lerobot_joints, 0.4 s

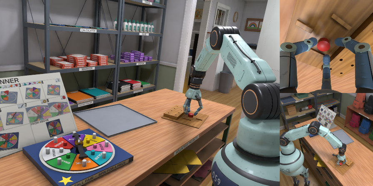R joints 97 57 76 8 48 -62, -88 -611 38, 0 -1 -100, 77 -64 1, 45, tips 0 -31 146, 26 15 146, -27 16 147. Torso joints 306. Base. Camera 570 582 502, -26 -93 -27, -97 24 10
{"j1.pos": 96.7, "j2.pos": 56.7, "j3.pos": 75.9, "j4.pos": 7.9, "j5.pos": 47.9, "j6.pos": -62.4, "grip.pos": 32, "thumb_x.pos": 0.0, "thumb_y.pos": -30.9, "thumb_z.pos": 146.4, "index_x.pos": 25.8, "index_y.pos": 14.7, "index_z.pos": 146.0, "middle_x.pos": -26.5, "middle_y.pos": 15.6, "middle_z.pos": 146.6, "t1.pos": 305.6, "forward.pos": 0.0, "left.pos": 0.0, "turn_left.pos": 0.0}

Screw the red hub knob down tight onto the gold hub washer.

{"j1.pos": 96.8, "j2.pos": 56.5, "j3.pos": 75.9, "j4.pos": 7.9, "j5.pos": 48.3, "j6.pos": -63.2, "grip.pos": 32, "thumb_x.pos": 0.0, "thumb_y.pos": -30.2, "thumb_z.pos": 146.3, "index_x.pos": 25.2, "index_y.pos": 14.6, "index_z.pos": 146.2, "middle_x.pos": -25.2, "middle_y.pos": 14.6, "middle_z.pos": 146.1, "t1.pos": 305.6, "forward.pos": 0.0, "left.pos": 0.0, "turn_left.pos": 0.0}
